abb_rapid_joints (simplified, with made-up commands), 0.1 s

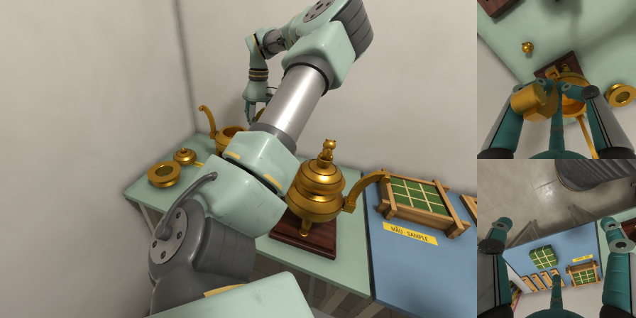R joints 117 16 -86 90 -108 126 122, 452 -33 287, 0 0 -100, 0 100 0, 142, tips 0 -82 147, 71 41 147, -71 41 147. L joints 129 24 97 80 -104 -94 -18, 279 657 204, -3 -6 -100, -63 -77 6, 5, tips 0 8 145, 11 -6 146, -10 -5 146. Torso joints 248. Base. Head 74 37. Camera 50 86 519, 22 77 -60, 96 -28 0
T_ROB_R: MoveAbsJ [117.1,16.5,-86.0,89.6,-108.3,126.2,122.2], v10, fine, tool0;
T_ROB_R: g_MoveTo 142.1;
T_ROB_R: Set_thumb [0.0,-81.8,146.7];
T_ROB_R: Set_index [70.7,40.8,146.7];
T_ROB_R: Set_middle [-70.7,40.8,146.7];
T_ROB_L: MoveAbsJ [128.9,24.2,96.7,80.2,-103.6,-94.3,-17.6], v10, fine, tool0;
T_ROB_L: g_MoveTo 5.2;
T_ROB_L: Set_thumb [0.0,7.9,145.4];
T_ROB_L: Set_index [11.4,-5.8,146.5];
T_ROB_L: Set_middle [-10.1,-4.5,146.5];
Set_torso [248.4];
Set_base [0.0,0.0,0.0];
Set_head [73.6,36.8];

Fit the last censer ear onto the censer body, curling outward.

T_ROB_L: MoveAbsJ [128.6,25.0,97.2,80.3,-103.2,-94.2,-17.4], v40, fine, tool0;
T_ROB_L: g_MoveTo 0.0;
T_ROB_L: Set_thumb [0.0,-2.3,139.8];
T_ROB_L: Set_index [-7.5,0.5,135.5];
T_ROB_L: Set_middle [7.8,1.8,136.4];
Set_base [-0.1,0.0,0.0];
